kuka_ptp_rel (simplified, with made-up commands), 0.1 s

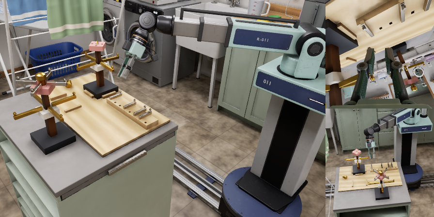R joints 49 93 86 83 31 -71 -31, 603 -461 133, 61 5 -79, 28 92 27, 20. Torso joints 654. Base. Camera 1222 390 635, -60 -60 -53, -72 69 4

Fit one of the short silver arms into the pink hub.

PTP_REL {A1 -0.08, A2 -1.53, A3 2.3, A4 2.3, A5 0.96, A6 2.36, A7 -5.62}
